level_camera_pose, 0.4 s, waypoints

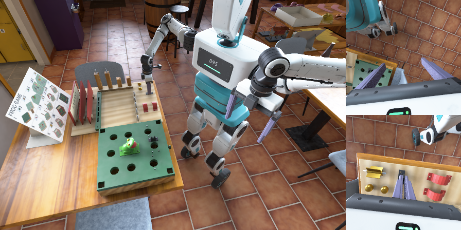R -152 905 1085, 0 100 0, 22 0 -98, 6. L 266 521 440, 0 100 0, 65 0 -76, 128. Base. Camera 939, 2 73 69, 100 -2 0
R462726521500600500522500402006 L566630360500600500565500424128 B500500500

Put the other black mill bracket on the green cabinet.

R462724521500600500521500402000
